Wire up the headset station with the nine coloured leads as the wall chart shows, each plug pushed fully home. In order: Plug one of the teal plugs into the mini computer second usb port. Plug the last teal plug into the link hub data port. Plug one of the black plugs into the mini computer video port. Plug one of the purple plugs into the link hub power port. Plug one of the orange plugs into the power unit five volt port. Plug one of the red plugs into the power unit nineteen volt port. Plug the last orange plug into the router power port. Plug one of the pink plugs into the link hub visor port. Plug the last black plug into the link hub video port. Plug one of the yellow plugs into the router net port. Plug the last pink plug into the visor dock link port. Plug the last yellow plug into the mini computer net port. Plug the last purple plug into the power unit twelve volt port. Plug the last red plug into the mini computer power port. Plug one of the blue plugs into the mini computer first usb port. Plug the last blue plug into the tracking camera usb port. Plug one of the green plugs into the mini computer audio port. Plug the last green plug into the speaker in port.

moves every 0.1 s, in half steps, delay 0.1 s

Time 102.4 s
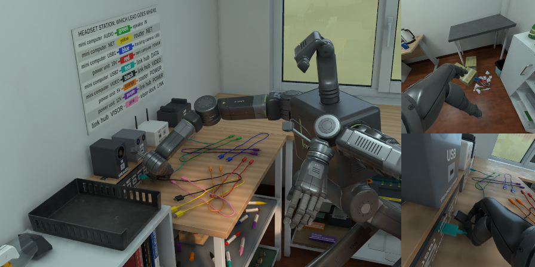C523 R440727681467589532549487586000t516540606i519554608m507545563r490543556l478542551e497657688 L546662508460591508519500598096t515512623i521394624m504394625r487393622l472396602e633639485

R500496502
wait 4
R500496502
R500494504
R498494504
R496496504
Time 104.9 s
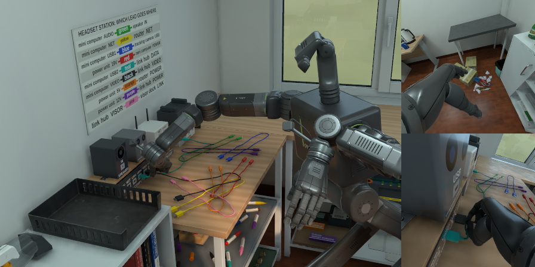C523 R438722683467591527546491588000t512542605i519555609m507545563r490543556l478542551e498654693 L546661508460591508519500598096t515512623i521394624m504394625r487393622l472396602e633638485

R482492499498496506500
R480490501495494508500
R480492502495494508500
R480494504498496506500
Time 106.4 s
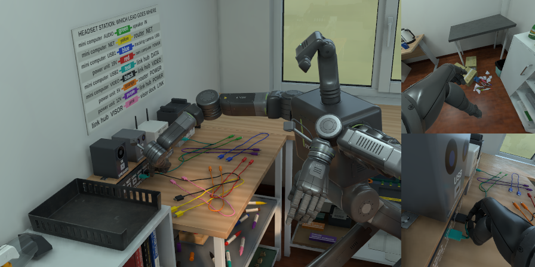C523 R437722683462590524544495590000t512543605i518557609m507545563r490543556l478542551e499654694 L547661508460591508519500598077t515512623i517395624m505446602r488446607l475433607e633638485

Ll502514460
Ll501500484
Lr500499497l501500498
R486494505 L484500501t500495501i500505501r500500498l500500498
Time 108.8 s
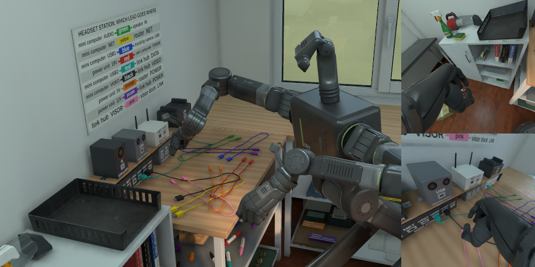C523 R459694673458590497487498599006t517532607i518562608m507543574r490540566l479539560e513637718 L525683529492597525595500531000t518464604i519444605m506457573r490460565l479461559e621637484

R523458488500458498500 L504520532494540500500r500500501
R523456488500458498500 L505520535494540500500i500499500
R521456488498460500500 L505522536494540502500
R525454488498460498500 L505524540494540502500e476494502
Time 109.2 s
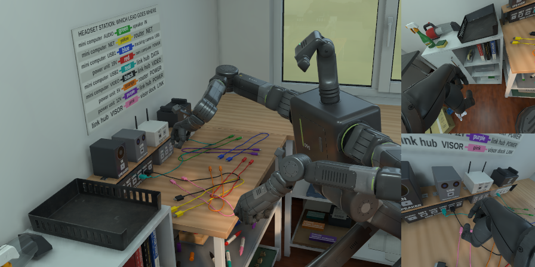C523 R464685669462591483456498590006t517532607i518562608m507543574r490540566l479539560e521636728 L526688536500598522600500501006t517469606i518438608m506456575r490460566l479461560e616637484

R529452488498458498500 L507526543496540502500e472492504
R537448489500458498500 L507528547496538502500
R547442491500458498500 L510532551496534502500
R559438492500464498500 L510534553496526502500
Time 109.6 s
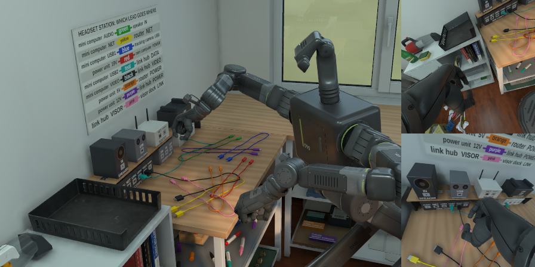C523 R470675666470591473433500574006t517532607i518562608m507543574r490540566l479539560e530638735 L527694545505598517596500474007t517469606i518438608m506456575r490460566l479461560e610636484

R570438497498474500500 L510532551
R570448499498486500500 L509524539
R560458502500494500500 L506512521
R542472501
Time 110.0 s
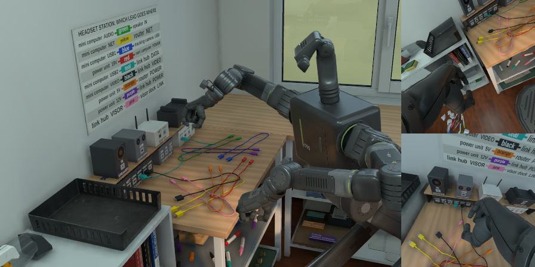C523 R483664666475591468422500562006t517532607i518562608m507543574r490540566l479539560e536640740 L528700554505599515594500466007t517469606i518438608m506456575r490460566l479460560e604637485

hold
R506496500
L500498500
hold
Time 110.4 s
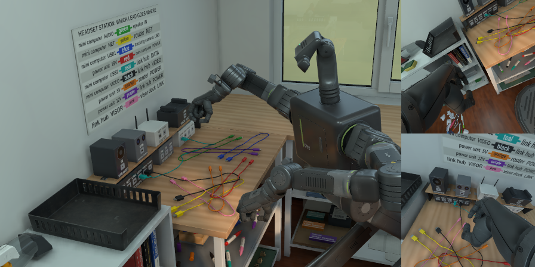C523 R487662666475591468422500562006t517532607i518562608m507543574r490540566l479539560e536640740 L528700554505599516594500466007t517469606i518438608m506456575r490460566l479461560e604637485

hold
hold
R502498498
R500498496 L502498498
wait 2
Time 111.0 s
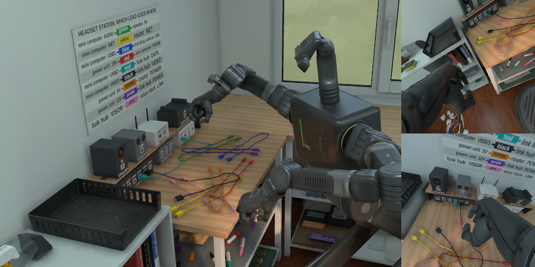C523 R487662666475591468422500562006t517532607i518562608m507543574r490540566l479539560e536639740 L528700554505599516594500466007t517469606i518438608m506456575r490460566l479460560e604637485

R502498500
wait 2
B500499496
B501498490
B501496482
B501495475
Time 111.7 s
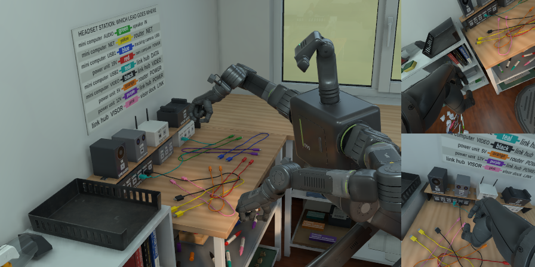C523 R488662668474591469423500564006t517532607i518562608m507543574r490540566l479539560e538639742 L527700556505599516593501464007t517469606i518438608m506456575r490460566l479461560e600637486

B501493468
B502491461
B503490455
B503488449
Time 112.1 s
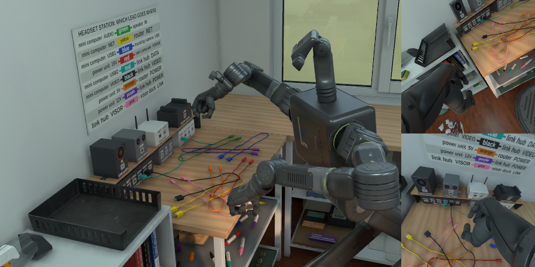C523 R491662681472591471428500570006t517532607i518562608m507543574r490540566l479539560e546639749 L520700565507599515590501457007t517469606i518438608m506456575r490460566l479461560e589637489

B503487443
B503486436
B503485431
B503483427
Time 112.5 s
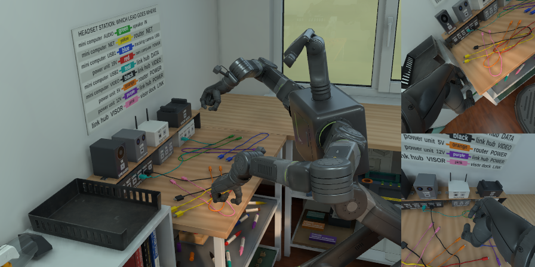C523 R500662707467591477443500582006t517532607i518562608m507543574r490540566l479539560e571639766 L508700588510599514580500440007t517469606i518438608m506456575r490460566l479461560e558637502

B503482424
B503482419
B503482417
B503481416
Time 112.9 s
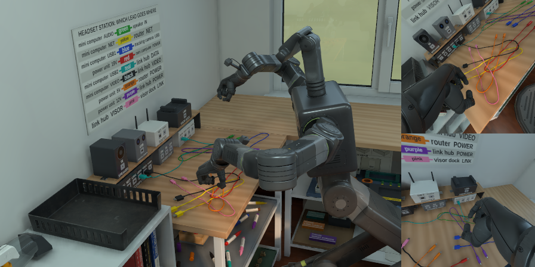C523 R518662736463591484462500593006t517532607i518562608m507543574r490540566l479539560e601639777 L499700618512599511565500424007t517469606i518438608m506456575r490460566l479461560e529637523

B503480412
B503480412
B504480411
B504480412
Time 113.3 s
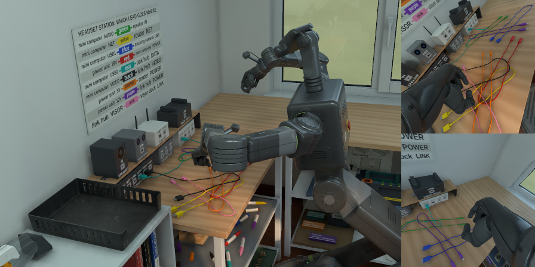C523 R546662762460591494487500599006t517532607i518562608m507543574r490540566l479539560e637639782 L498700653515599508544500410007t517469606i518438608m506456575r490460566l479461560e502637555

B504481413
B503481415
L502498498500500500500 B503481417
B503481419
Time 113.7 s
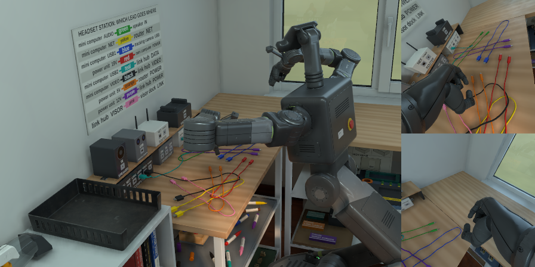C523 R579662781460591505512500599006t517532607i518562608m507543574r490540566l479539560e672639777 L506700687516599504520500402007t517469606i518438608m506456575r490460566l479460560e485637591

B503483424
B503484426
B503485431
L498498496 B503486436
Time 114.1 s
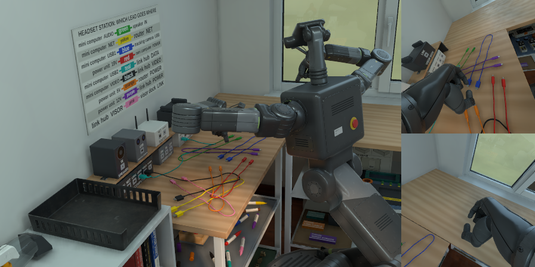C523 R611662790462591513533500594006t517532607i518562608m507543574r490540566l479539560e700639766 L519700715517599500498500400007t517469606i518438608m506456575r490460566l479461560e478636624

B503487441
B503488448
B502489454
B502491460
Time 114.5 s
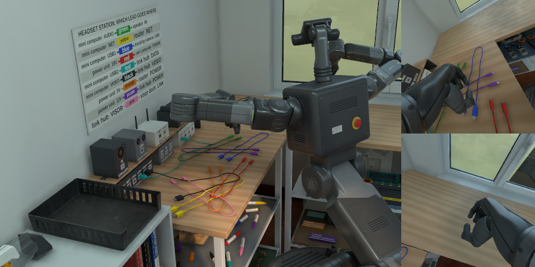C523 R636662792464591519548500588006t517532607i518562608m507543574r490540566l479539560e719639755 L533700733516599497482500402007t517469606i518438608m506456575r490460566l479460560e477637649

B502493467
B501494474
B501496482
B501498489
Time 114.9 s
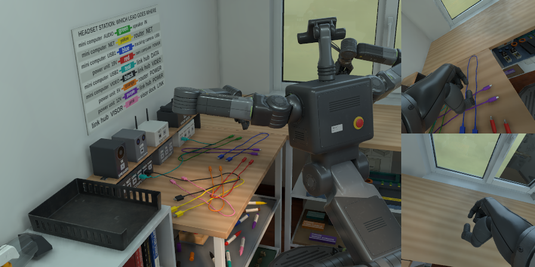C523 R650662792466591522556500583006t517532607i518562608m507543574r490540566l479539560e728639748 L542700742516599496473500404007t517469606i518438608m506456575r490460566l479460560e478637661

hold
hold
hold
hold
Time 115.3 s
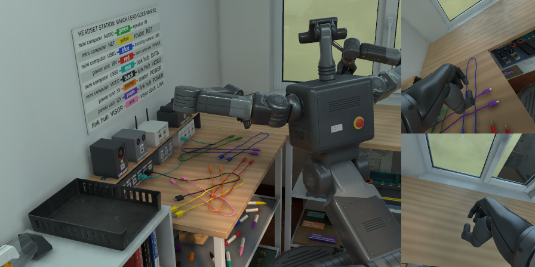C523 R652662791467591523557500582006t517532607i518562608m507543574r490540566l479539560e728639747 L543700743516599495472500404007t517469606i518438608m506456575r490460566l479461560e478637663

hold
L506516498
L512534499500498500500
L512554499
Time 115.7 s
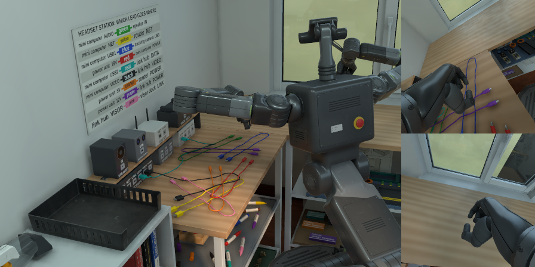C523 R652662791467591523557500582006t517532607i518562608m507543574r490540566l479539560e728639748 L543702743516599495472500404007t517469606i518438608m506456575r490460566l479460560e478637663

L506562500500496500500
L500568502500494500500
L500568504500494500500
L498564502
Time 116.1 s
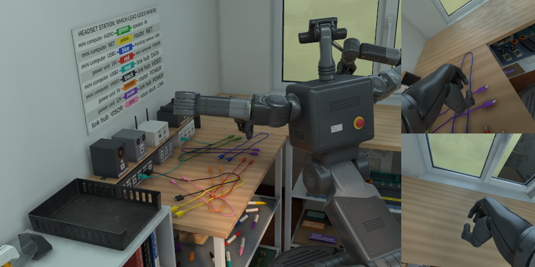C523 R652662791467591523557500582006t517532607i518562608m507543574r490540566l479539560e728639748 L544716744516599495475500403007t517469606i518438608m506456575r490460566l479461560e478644668

L498558502500496500500e501528516
L500546500e501522512
L500536500e501520510
L502526498502500500500e502518506
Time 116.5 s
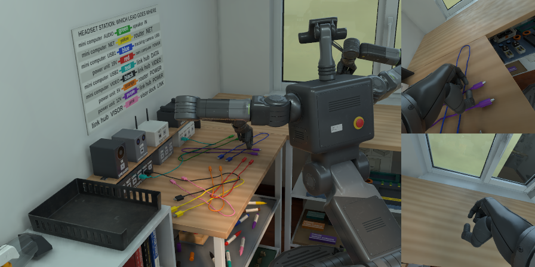C523 R652662792467591523557500582006t517532607i518562608m507543574r490540566l479539560e728639747 L544726744516599496477499403007t517469606i518438608m506456575r490460566l479460560e478649671

L504522498
L504514498
L502508498
hold
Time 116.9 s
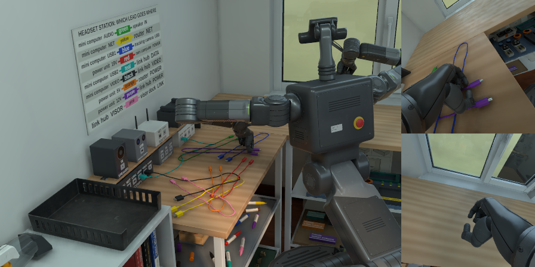C523 R652662791467591523557500582006t517532607i518562608m507543574r490540566l479539560e728639747 L545730744516599496477500403007t517469606i518438608m506456575r490460566l479460560e479651672

L500500498
Lt500497500i500503500
Lt500495500i500505500
hold
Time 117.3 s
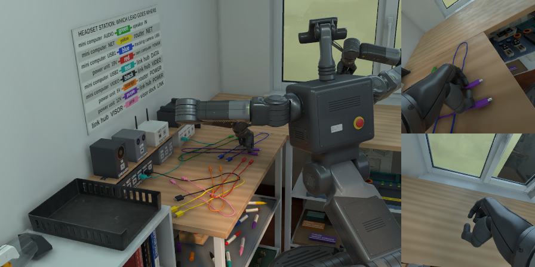C523 R652662791467591523557500582006t517532607i518562608m507543574r490540566l479539560e728639747 L545730744516599496477500403003t517466606i518440608m506456575r490460566l479461560e479652672

Li501505500
Li501505500
Lt500499500i501505500
Lt500501500i500501500
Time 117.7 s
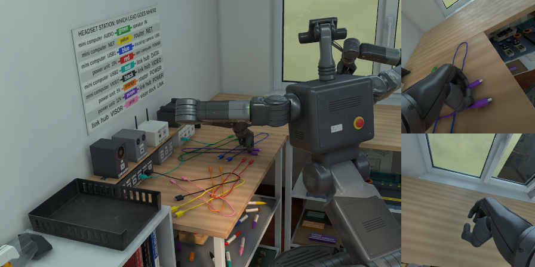C523 R652662791467591523557500582006t517532607i518562608m507543574r490540566l479539560e728639747 L545730744516599496477500403000t517464607i519445609m506456574r490460566l479460560e479652672

Lt502491494i502510493m500500498r500499498l500500499
Lt503479485i504521484m500500497r500500497l500500497
Lt505472478i507526476m500500497
Li505525478m500500497r500500497l501500497
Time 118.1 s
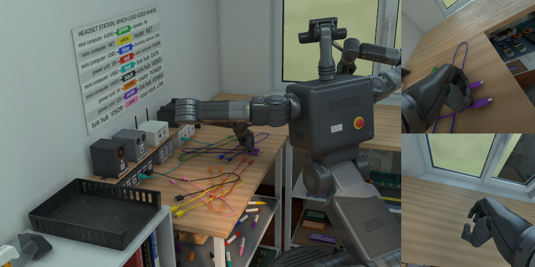C523 R652662791467591523557500582006t517532607i518562608m507543574r490540566l479539560e728639747 L545730744516599496477500403000t518462605i520449606m506456572r490460564l479460557e479652672

Li506524479m500500497r500500497l501499498
Lt505473479m500500497l501499498
Lt505473479i506525479m500500497r500500497l500500498
Lt505472478m500500497l500500498
hold
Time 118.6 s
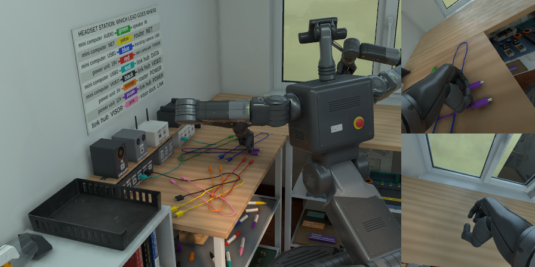C523 R652662791467591523557500582006t517532607i518562608m507543574r490540566l479539560e728639747 L545730744516599496477500403000t517461605i519448607m506456568r491460560l479460555e479652672

L494498502i507526477m500500497r499499498l500499498
L486496503
L473494506
L465492507m500499498r500499498l500499498
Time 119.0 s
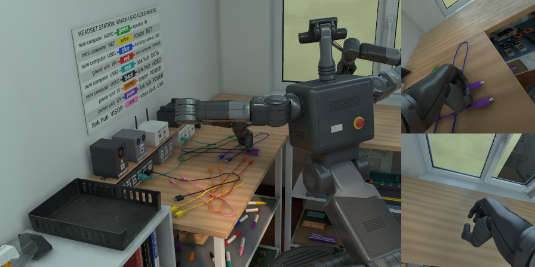C523 R652662791467591523557500582006t517532607i518562608m507543574r490540566l479539560e728639747 L544730744516599496477500403000t517461606i519448607m507456565r490459558l479459553e479651672

L459490509
L457486509
L463480507t506472477r500498499
L471472506
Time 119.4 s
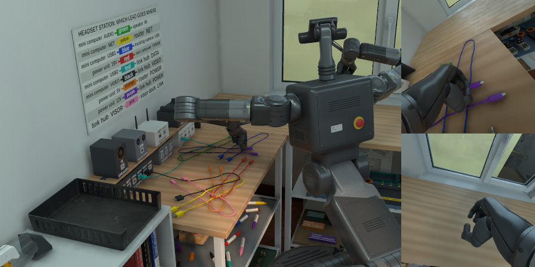C523 R652662791467591523557500582006t517532607i518562608m507543574r490540566l479539560e728639747 L536728746516599496477500403000t517461606i519448607m507455563r490459556l478458551e478648669

L482466503500498500500
L490462503498492500500
L494462504498484500500
L493464508498474498500
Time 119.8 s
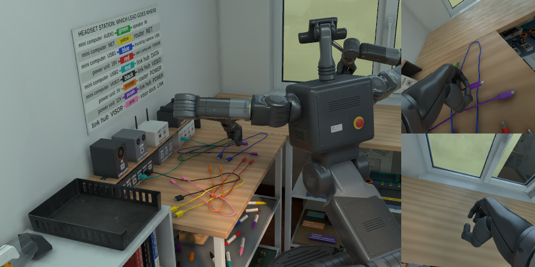C523 R652662791467591523557500582006t517532607i518562608m507543574r490540566l479539560e728639747 L532721747517599496480499402000t517461606i519448607m507455563r490457556l478458551e478644665

L491470509498466498500e500492498
L487474511496462498500
L485478513496460498500t505474479i506525479
L483482517496460498500t505476482i506523482r500500501
